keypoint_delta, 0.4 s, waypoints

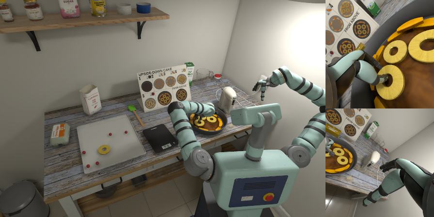R 579 623 939, 0 100 0, -9 0 100, 81, tips 13 -10 103, 18 89 104, 3 90 105. L 287 943 1055, 0 100 0, 43 0 -90, 7, tips 13 -25 104, 14 -53 105, 5 -37 53. Base. Camera 964, 2 62 78, 100 -4 0

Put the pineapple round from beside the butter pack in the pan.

R500500499 L499506499499500508505500494t502490497i501509498m500500500 B500500500
